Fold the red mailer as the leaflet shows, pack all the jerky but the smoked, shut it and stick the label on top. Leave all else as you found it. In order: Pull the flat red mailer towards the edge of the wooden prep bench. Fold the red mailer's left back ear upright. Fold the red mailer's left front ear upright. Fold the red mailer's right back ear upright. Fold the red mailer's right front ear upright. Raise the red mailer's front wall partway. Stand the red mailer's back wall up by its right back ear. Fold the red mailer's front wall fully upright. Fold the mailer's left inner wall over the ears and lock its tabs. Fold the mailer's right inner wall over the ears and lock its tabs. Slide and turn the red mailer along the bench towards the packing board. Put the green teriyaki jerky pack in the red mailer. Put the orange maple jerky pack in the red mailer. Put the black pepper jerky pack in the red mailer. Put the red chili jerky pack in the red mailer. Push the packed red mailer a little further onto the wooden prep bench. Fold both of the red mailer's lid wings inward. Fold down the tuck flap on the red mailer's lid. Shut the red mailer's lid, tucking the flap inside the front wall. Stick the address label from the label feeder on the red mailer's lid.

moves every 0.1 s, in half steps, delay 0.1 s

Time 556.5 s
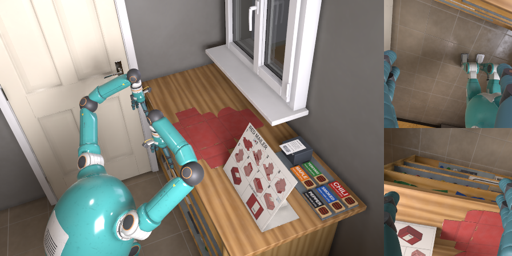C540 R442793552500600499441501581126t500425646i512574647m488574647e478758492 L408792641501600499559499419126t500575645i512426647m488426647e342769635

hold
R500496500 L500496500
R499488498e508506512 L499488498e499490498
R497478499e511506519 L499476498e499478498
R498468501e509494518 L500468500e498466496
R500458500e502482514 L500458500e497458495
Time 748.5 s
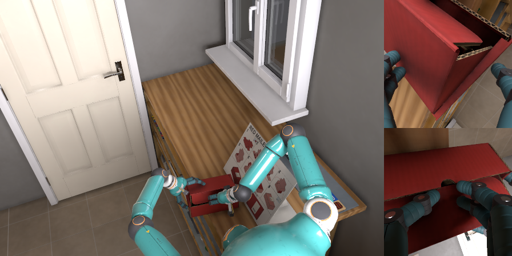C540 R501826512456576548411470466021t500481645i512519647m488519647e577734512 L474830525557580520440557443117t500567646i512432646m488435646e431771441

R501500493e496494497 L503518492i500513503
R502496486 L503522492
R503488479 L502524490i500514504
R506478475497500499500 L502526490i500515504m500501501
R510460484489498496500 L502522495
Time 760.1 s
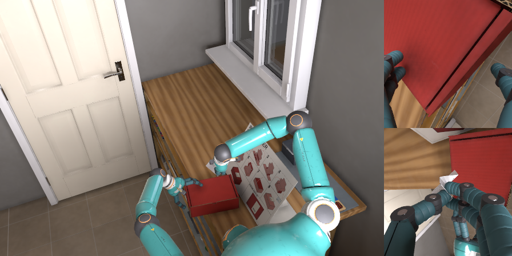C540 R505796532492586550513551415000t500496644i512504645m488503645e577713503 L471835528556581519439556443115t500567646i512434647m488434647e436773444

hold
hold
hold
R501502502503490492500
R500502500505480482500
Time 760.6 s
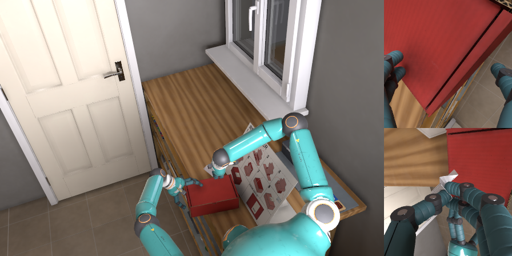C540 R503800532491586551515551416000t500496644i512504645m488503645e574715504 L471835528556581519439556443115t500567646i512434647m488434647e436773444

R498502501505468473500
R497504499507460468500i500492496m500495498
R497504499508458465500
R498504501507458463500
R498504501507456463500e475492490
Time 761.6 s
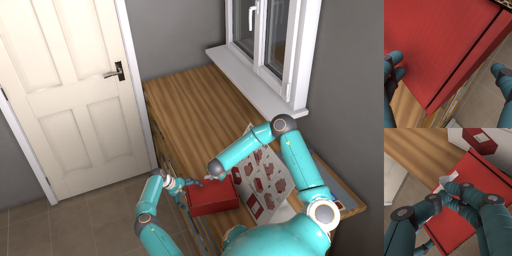C540 R503804531500579561581536454000t500496644i512504645m488503646e563714501 L471835528556581519439556443115t500567646i512434647m488434647e436773444

R506534475527500505500
R505534473529500506500
R503532474527500505500
R503530479522500505500
R503530483520500504500
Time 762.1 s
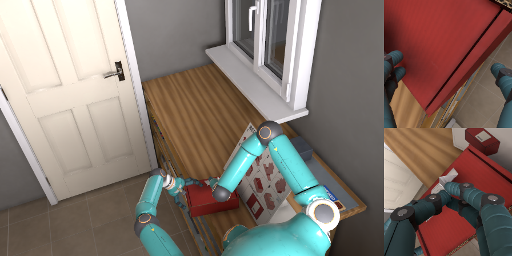C540 R504813525496561579580549466000t500496644i512504645m488503646e550720499 L471835528556581519439556443115t500567646i512434647m488434647e436773444

R502530486515500504500
R503528488510502502500
R502522490507502501500
R502514495
hold
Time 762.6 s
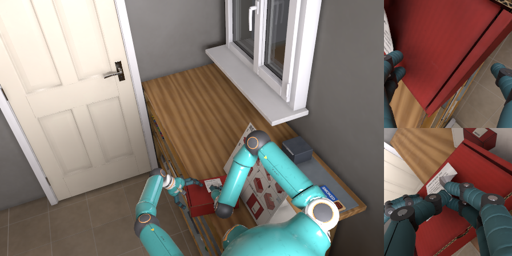C540 R505820521495551586579555472000t500496644i512504645m488503646e541729498 L471835528556581519439556443115t500567646i512434647m488434647e436773444

R500500500
hold
Rt500506497i500494497m500496498
R497498499496504511500t500502499i500498499m500499499
R496496497491510524500t500499500i500501500m500501500
R499498498486518536500t500498500i500502500m500502500
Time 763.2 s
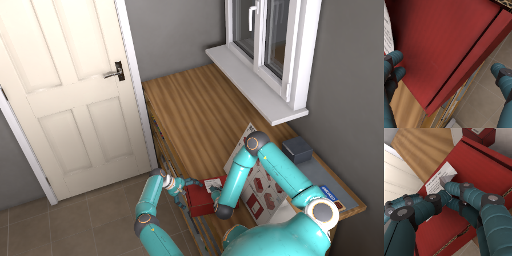C540 R504820520494552585574559469000t500495644i512504645m488504646e541730498 L471835528556581519439556443115t500567646i512434647m488434647e436773444

R501500502482524542500t500497500i500504500m500503500
R502500504478526546500t500496500i500505500m500504500e550500527
R503500505473528546500t500495500i500506500m500507500
R503500507469528541500t500490501i500513501m500512500
R504500509464526532500t500494501i500510501m500506500
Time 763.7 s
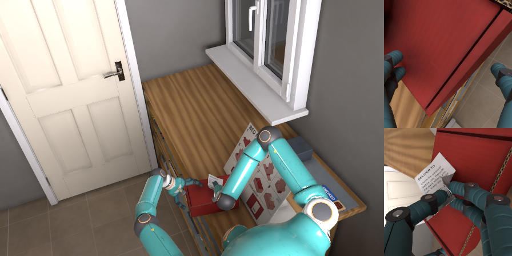C540 R504820521491565575536573442003t500490644i512510645m488510646e554730505 L471835528556581519439556443115t500567646i512434647m488434647e436773444

R505502511459522522500t500490501i500516501m500509500
R503504512458518513500t500494501i500512501m500506501
R500504513457510503500t500492501i500514501m500510501
R498504514455502495500
R497504512459500493500t500495500i500507500
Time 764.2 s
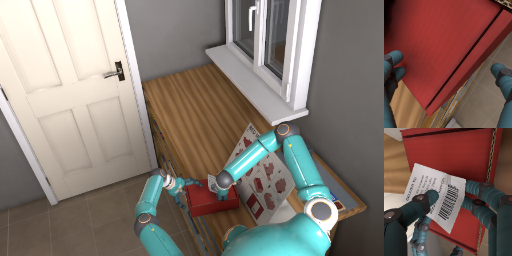C540 R505822523492588547515547413031t500478646i512529647m488522647e570730510 L471835528556581519439556443115t500567646i512434647m488434647e436773444

R497504512463500493500m500502500
R498504510471498496500i500501500
R499504507480498496500i500498500
R499502503490500498500i500496500
Ri500495500e496496497
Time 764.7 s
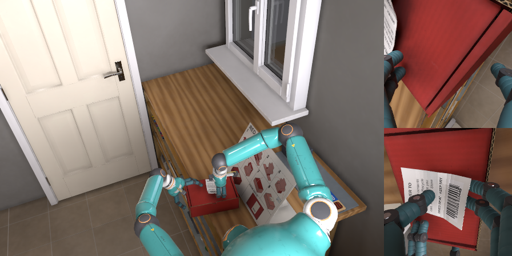C540 R505823525496598521518521404038t500474646i512533647m488526647e574733511 L471835528556581519439556443115t500567646i512434647m488434647e436773444

Ri500495500
Ri500495500
Ri500496500
Ri500496500
hold
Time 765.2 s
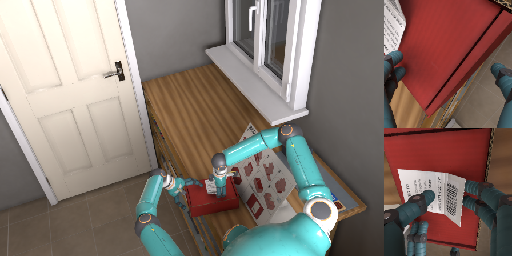C540 R505823525496598521517521404035t500474646i512527647m488526647e574733511 L471835528556581519439556443115t500567646i512434647m488434647e437773444

hold
hold
R503500501493500499500 L500504500
R504502500486500498500 L500508500
R507504501480500496500i500501500 L500512500
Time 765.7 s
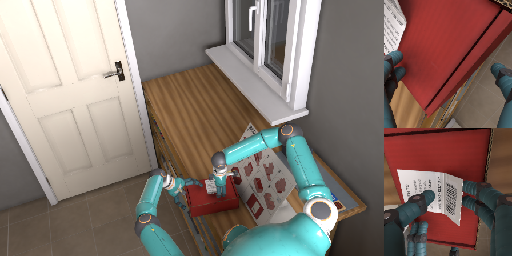C540 R505823525497598517517518403034t500474646i512524647m488526647e574733511 L471835528556581519439556443115t500567646i512434647m488434647e437773444

R507504501478500495500 L500512500
R505504502476500496500 L500512500
R502506504476500496500i500501500 L500512500
R500506504475500494500 L500512500
R498506505476500496500i500501500 L501512502m500504502
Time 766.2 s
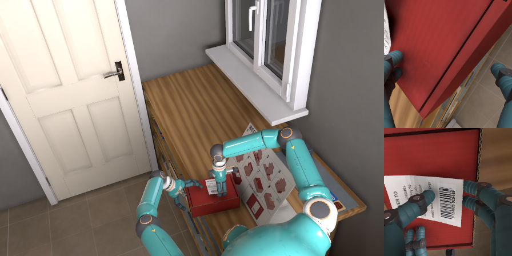C540 R506824525501600496518495402034t500474646i512525647m488526647e574739512 L471837528556580520439556444118t500567646i512434647m488430645e437775444

R500508504483500497500 Lm500506502
R500510504490500498500i500502500 L502510499m500507503
Lm500509503
R500504500 Lm500510503
Rt500499500i500499500 Lm500512504
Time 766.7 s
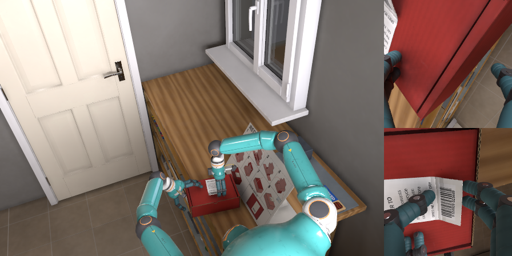C540 R506826525503599484517484403034t500474645i512526646m488526647e571744513 L471838528557580520440557444120t500567646i512433646m488428645e437775443

Ri500499500 Lm500513504
Li500502501m500513504
R501504502 Lm500514504
Lm500515504
Rt500499501 Lm500516504
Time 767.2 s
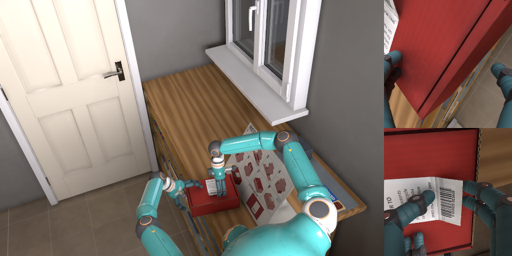C540 R506826525503599484517484403034t500474645i512525646m488526647e571744513 L471838528557579521440558444119t500567646i512433647m488429645e437775443

R500506500 L500510500i500502500m500517504
R498506490 Lm500517504
R495506480497498499500t500498501 Lm500518504
R494508474 Lm500518504
R493508472500498500500 Lm500519504
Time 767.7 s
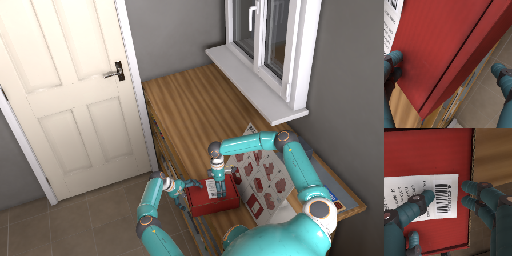C540 R505826523503599484518484403035t500473646i512525646m488526647e571744513 L471838529557579521440558445118t500567646i512435647m488431645e437775443

R493506470500498500500
R493506470497498499500 Lm500520504
R486506476t500501500 Li500500501m500520504
R480506481 Lm500521504
R472504489498498501500
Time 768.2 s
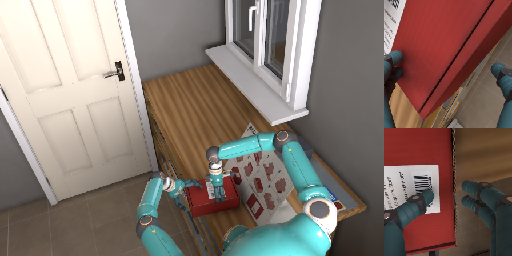C540 R503826516503599485519484403035t500473646i512525646m488526647e570743513 L471838529557579521440558445117t500567646i512434647m488431646e437776443

R466502498 Li500500499m500521505
R472502516500500500500 Lm500522505
R481502534503500501500
R488502544t500498501 Lm500522504
R491502546503500501500 Lm500523504
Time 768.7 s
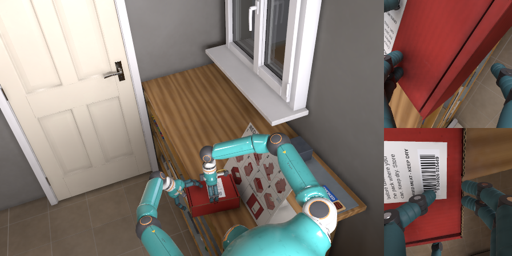C540 R496826519503599485520485403033t500475645i512525646m488526647e564745512 L471837529557579521440558445117t500567646i512434646m488432646e437775444

R493504545t500497501
R493504545503500501500
R493504545504500500500t500495501 Lm500523504
R496502546
R505504542503500501500t500494501
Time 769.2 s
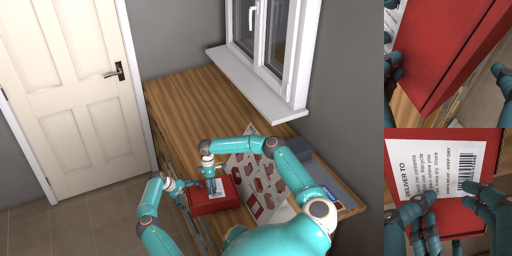C540 R495826531503599487520487403033t500476645i512525646m488526647e560749511 L471837529557579521440558445116t500567646i512434646m488433646e437775444

R515504537503500501500 Lm500524504
R528504526
R536506516t500495501
R540506510
R540506505 L498514496m500524504
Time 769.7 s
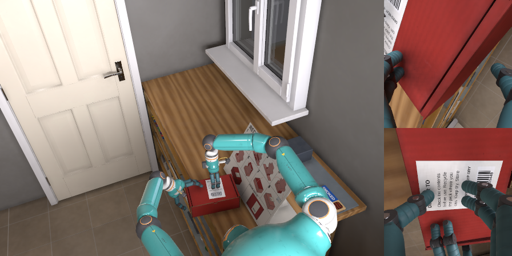C540 R500826538502599489520489403036t500473645i512525646m488526647e563750512 L471837529557579521440558445116t500567646i512434646m488433646e437775444

R536508492
R528508475t500498501 Lm500525504
R518510463496502497500t500500501
R511510457495502498500
R509510454493500499500t500503500
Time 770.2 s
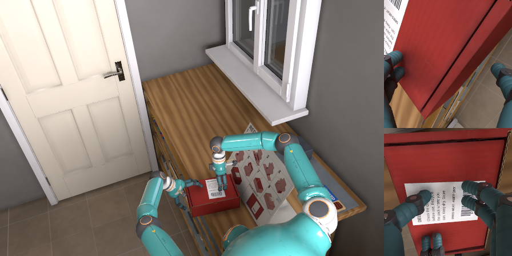C540 R507826533502599489520489403040t500469646i512525646m488526647e573747514 L471837529557579521440558445116t500567646i512434646m488434647e437775444

R508510452t500504500
R508510452494500496500t500505500 Lm500525503
R506508453492500497500t500505500
R507508455t500505499
R508506461495500498500
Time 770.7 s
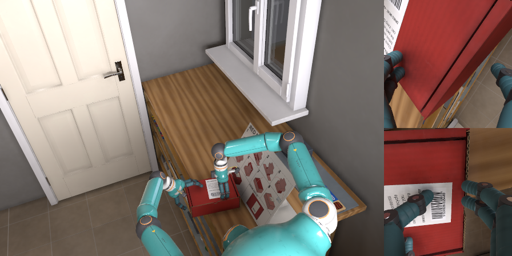C540 R509826521503599486520486403036t500473646i512525646m488526647e577746514 L471837529558579521440558445116t500567646i512434646m488434646e437775444

R504506476
R500504491
hold
hold
R499490498 L496496495
R500476496t500500501 L493474494m500523504
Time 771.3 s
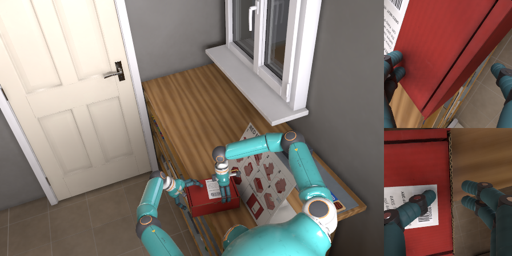C540 R510826516503599485520484403033t500475645i512525646m488526647e578746514 L472837529557579521440558445116t500567646i512434646m488434646e437775444

R504454489t500499501 L481442489m500520503
R508440479t500495500i500503500m500503500 L469416482m500509501
R514432464t500486500i500512500m500512500e523456491 L458406473m500488499e453444471
R521436455t500484500i500515500m500515500e526454490 L450414464m500480497e450448464
R522442452e529462491 L443424454m500481497e447456454
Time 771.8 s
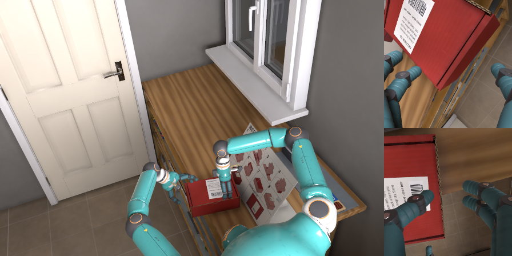C540 R512813512503599485520484403042t500470646i512529647m488529647e582738513 L465820525556581520439556444106t500567646i512434646m488453650e429765439

R521450455e526470490 L441434451
R517464465e519478493 L453454458
R509478478e511486495 L468468471m500498499
R506492488497500499500 L484490485
hold
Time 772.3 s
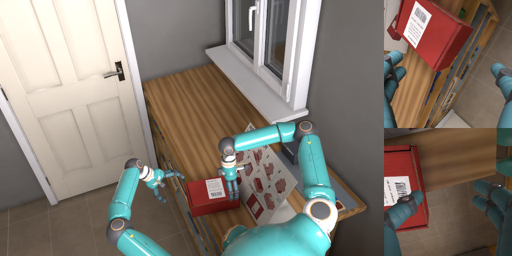C540 R517801501503599485520484403065t500458646i512540646m488541647e588731511 L452804514556581519439556443116t500567646i512434646m488435647e417756428

hold
hold
hold
hold
hold
R499504503
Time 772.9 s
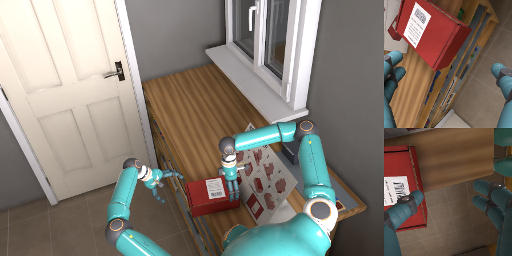C540 R517800501503599484520484403065t500458646i512540646m488541647e588730511 L451803514556581519439556444116t500567646i512434646m488434647e417756428

hold
R500502500
hold
hold
hold
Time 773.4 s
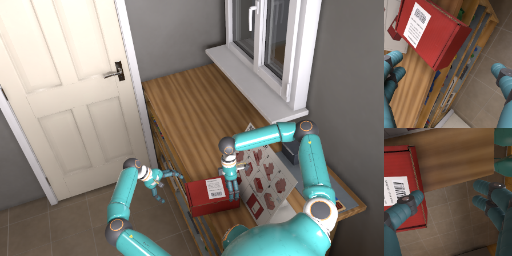C540 R517800501503599484520484403065t500458646i512540646m488541647e588730511 L451803514556581519439556444116t500567646i512434646m488434647e417756428

R500502500
hold
hold
hold
hold
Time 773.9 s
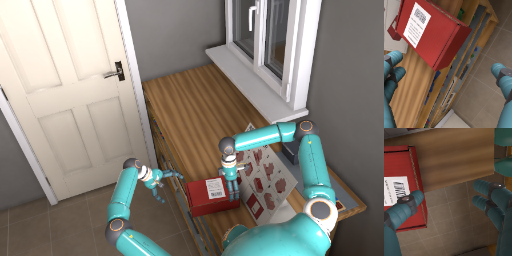C540 R517800501503599484520484403065t500458646i512540646m488541647e588730511 L451803514556581519439556444116t500567646i512434646m488434647e417756428

done
